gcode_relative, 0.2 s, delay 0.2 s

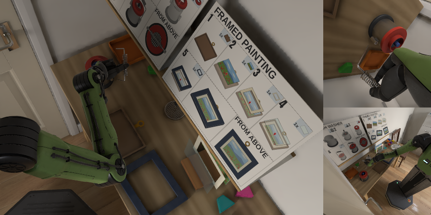R 499 -406 189, 51 -83 -22, 52 50 -69, 5, tips 15 33 124, 15 60 126, 6 44 63, -10 42 56. Base. Camera -236 -430 1257, 46 -9 -88, -7 -100 6

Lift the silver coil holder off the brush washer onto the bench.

G91 G1 X-5.1 Y-9.0 Z-11.9 A5.8 B-2.3 C-6.0 S0.0
